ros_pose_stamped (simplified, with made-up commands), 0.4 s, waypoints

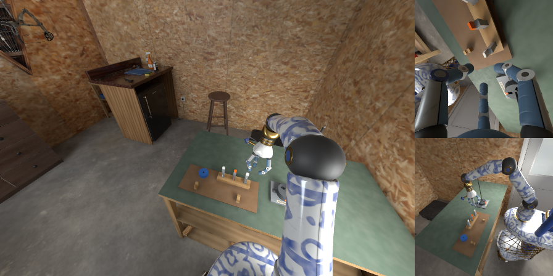R 508 97 997, -26 10 -96, 51 -83 -23, 43, tips 0 -30 146, 26 15 147, -25 14 146. Base. Camera 20 179 1558, 73 25 -64, 33 -94 0
pose: {position: {x: 0.5084, y: 0.0968, z: 0.9972}, orientation: {x: -0.951, y: -0.277, z: 0.111, w: 0.086}}
gripper: {position: 0.0430}
thumb: {thumb_x: 0.0000, thumb_y: -0.0296, thumb_z: 0.1464}
index: {index_x: 0.0258, index_y: 0.0146, index_z: 0.1467}
middle: {middle_x: -0.0254, middle_y: 0.0144, middle_z: 0.1465}
base: {forward: 0.0000, left: 0.0000, turn_left: 0.000}

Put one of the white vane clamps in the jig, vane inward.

pose: {position: {x: 0.5196, y: 0.1237, z: 0.9701}, orientation: {x: -0.945, y: -0.261, z: 0.189, w: 0.051}}
gripper: {position: 0.0434}
thumb: {thumb_x: 0.0000, thumb_y: -0.0299, thumb_z: 0.1465}
index: {index_x: 0.0262, index_y: 0.0147, index_z: 0.1468}
middle: {middle_x: -0.0257, middle_y: 0.0146, middle_z: 0.1466}
